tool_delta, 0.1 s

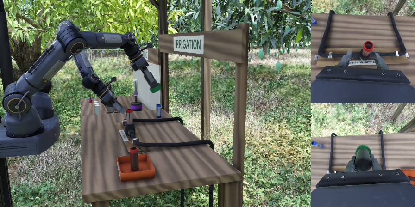R -33 201 1514, 49 86 16, 29 1 -96, 42. L -186 367 1570, 68 72 9, 14 0 -99, 68. Base. Camera 515, -1 21 98, 100 3 0

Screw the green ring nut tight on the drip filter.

R471478498496487485494 L496458470508501493500 B500500500
